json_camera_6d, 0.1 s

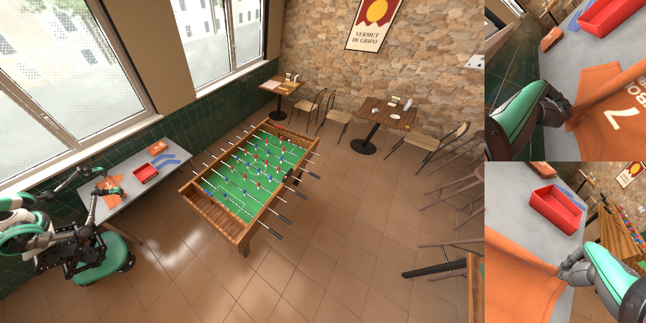R -1231 328 1641, 10 63 77, 64 -64 43, 0, tips 16 39 126, 22 51 126, 8 51 126, -12 47 121, -27 49 109. L -1553 151 1832, 9 63 77, -64 63 -44, 0, tips 16 -38 124, 21 -53 126, 7 -51 125, -12 -47 121, -28 -49 109. Base. Camera 1436, -6 -67 -74
{"right": {"position": [-1.231, 0.328, 1.641], "rotation": [-0.763, -0.448, 0.466, 0.639, -0.635, 0.434], "gripper": 0.000, "thumb": [0.016, 0.039, 0.126], "index": [0.022, 0.051, 0.126], "middle": [0.008, 0.051, 0.126], "ring": [-0.012, 0.047, 0.121], "little": [-0.027, 0.049, 0.109]}, "left": {"position": [-1.553, 0.151, 1.832], "rotation": [0.767, 0.451, -0.456, -0.635, 0.631, -0.445], "gripper": 0.000, "thumb": [0.016, -0.038, 0.124], "index": [0.021, -0.053, 0.126], "middle": [0.007, -0.051, 0.125], "ring": [-0.012, -0.047, 0.121], "little": [-0.028, -0.049, 0.109]}, "base": [0.000, 0.000, 0.000]}

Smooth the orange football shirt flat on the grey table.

{"right": {"position": [-1.240, 0.329, 1.628], "rotation": [-0.763, -0.448, 0.467, 0.637, -0.643, 0.425], "gripper": 0.000, "thumb": [0.021, 0.084, 0.100], "index": [0.018, 0.026, 0.114], "middle": [0.005, 0.038, 0.119], "ring": [-0.012, 0.048, 0.121], "little": [-0.028, 0.049, 0.109]}, "left": {"position": [-1.560, 0.152, 1.818], "rotation": [0.762, 0.456, -0.461, -0.641, 0.635, -0.432], "gripper": 0.000, "thumb": [0.021, -0.080, 0.100], "index": [0.018, -0.027, 0.113], "middle": [0.005, -0.040, 0.119], "ring": [-0.012, -0.047, 0.121], "little": [-0.028, -0.050, 0.109]}, "base": [0.000, 0.000, 0.000]}
